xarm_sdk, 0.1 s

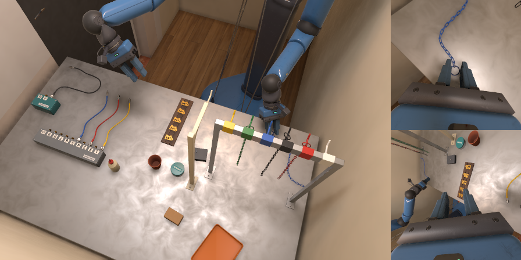R 699 -122 279, -9 64 -77, 62 -57 -54, 36. L 424 352 19, 32 48 -82, 83 -55 0, 24. Base. Camera 1061 459 1119, -35 -30 -89, -65 76 0
right.set_servo_cartesian([699.1, -122.2, 279.1, -144.6, -20.3, 33.7])
right.set_gripper_position(322)
left.set_servo_cartesian([424.3, 352.4, 18.7, -179.9, -35.0, 56.6])
left.set_gripper_position(214)
base.move(0.0, 0.0, 0.0)

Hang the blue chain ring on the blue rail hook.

right.set_servo_cartesian([699.5, -122.1, 278.9, -144.6, -20.3, 33.7])
left.set_servo_cartesian([425.1, 352.9, 40.7, -180.3, -35.2, 56.7])
left.set_gripper_position(171)
base.move(0.1, 0.0, 0.0)
